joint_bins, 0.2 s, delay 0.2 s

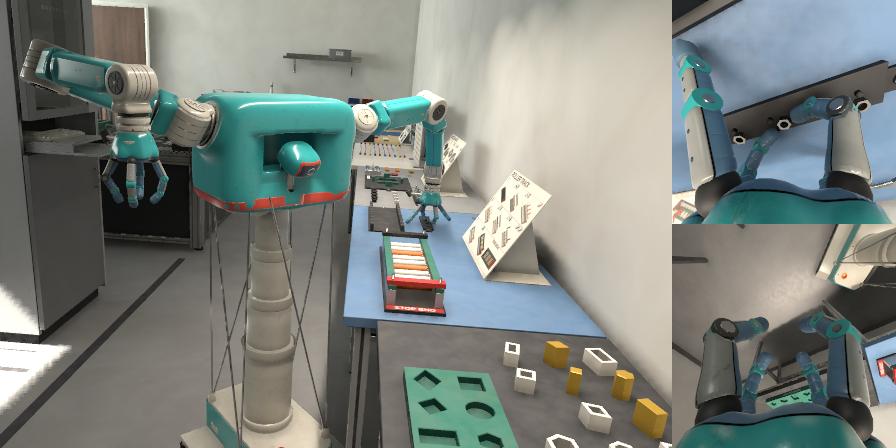R joints 67 117 -62 121 111 -85 -41, 301 -488 302, 0 0 -100, 45 89 0, 49, tips 0 -31 123, 31 0 123, 0 31 123, -31 0 123. L joints 34 104 -141 80 36 30 39, -45 739 9, 0 1 -100, -96 27 0, 23, tips 0 18 111, 93 0 111, 0 -18 111, -95 0 110. Torso joints 485. Base. Camera 1329 -809 559, -75 60 -27, 61 79 6

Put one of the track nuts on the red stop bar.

128 128 128 128 128 128 128 98 128 128 128 128 128 128 128 128 128 128 128 128 128 128 128 128 128 128 128 28 128 124 128 128 128 128 128 132 128 128 128 128 128 128 128 128
